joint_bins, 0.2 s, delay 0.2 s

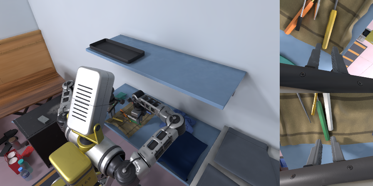R joints 104 11 -97 94 -76 85 -19, 401 20 43, 0 0 -100, 98 18 0, 21. L joints 93 58 -81 131 98 -98 -1, 325 199 42, 0 0 -100, -96 -28 0, 24. Torso joints 186. Base. Camera -152 -477 873, 59 51 -63, 64 -76 -3

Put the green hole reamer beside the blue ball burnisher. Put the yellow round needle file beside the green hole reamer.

125 127 125 128 125 126 129 48 124 129 126 130 122 131 127 56 128 128 128 128
